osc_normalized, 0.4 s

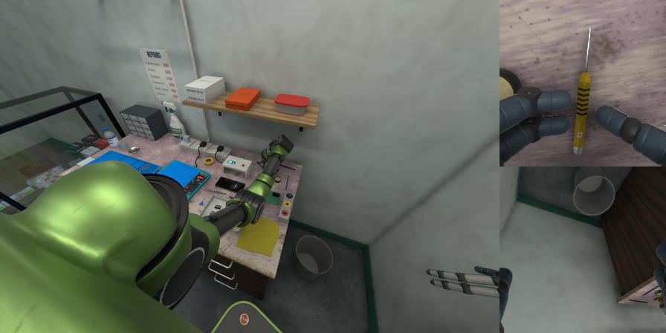R 552 -307 822, 30 36 -88, -72 69 4, 126, tips 0 -75 146, 12 74 147, -12 74 147. L 697 401 656, 0 0 -100, -3 100 0, 19, tips 0 19 130, 12 -18 130, -12 -18 130. Base. Head 39 43. Camera 99 52 1340, 57 46 -68, 63 -78 0

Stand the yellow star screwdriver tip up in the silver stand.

[0.000, 0.000, 0.000, 0.000, 0.000, 0.000, -1.00, 0.000, 0.000, 0.000, 0.000, 0.000, 0.000, 0.000, 0.000, 0.000, 0.002, -0.003, -0.064, 0.000, 0.000, 0.000, 0.69, 0.000, 0.000, 0.000, 0.000, 0.000, 0.000, 0.000, 0.000, 0.000, 0.000, 0.000, 0.000, 0.000, 0.000]
